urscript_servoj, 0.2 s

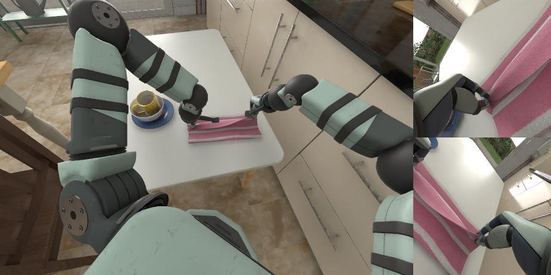R joints 103 -1 77 70 52 3 -56, 560 114 639, -2 -1 -100, 76 64 -2, 0, tips 7 35 105, 14 41 105, 5 37 55, -8 35 49. L joints 132 34 26 126 60 19 28, 432 315 577, -10 0 -100, -75 -66 7, 0, tips 12 -34 104, 16 -44 105, 5 -38 53, -8 -36 47. Torso joints 407. Camera 113 39 1126, 46 29 -84, 54 -84 0
servoj([1.7967, -0.0150, 1.3495, 1.2218, 0.9060, 0.0542, -0.9754]) # right
rq_move(255) # right
set_thumb([0.007, 0.035, 0.105]) # right
set_index([0.014, 0.041, 0.105]) # right
set_middle([0.005, 0.037, 0.055]) # right
set_ring([-0.008, 0.035, 0.049]) # right
servoj([2.3068, 0.5863, 0.4480, 2.2075, 1.0464, 0.3348, 0.4896]) # left
rq_move(255) # left
set_thumb([0.012, -0.034, 0.104]) # left
set_index([0.016, -0.044, 0.105]) # left
set_middle([0.005, -0.038, 0.053]) # left
set_ring([-0.008, -0.036, 0.047]) # left
set_torso([0.407])

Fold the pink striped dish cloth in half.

servoj([1.8145, -0.0148, 1.3538, 1.2272, 0.9302, 0.0327, -0.9614]) # right
set_thumb([0.013, 0.044, 0.102]) # right
set_index([0.016, 0.033, 0.102]) # right
servoj([2.3055, 0.5870, 0.4478, 2.2045, 1.0447, 0.3341, 0.4864]) # left
rq_move(254) # left
set_thumb([0.015, -0.046, 0.099]) # left
set_index([0.016, -0.031, 0.099]) # left
set_ring([-0.008, -0.036, 0.048]) # left
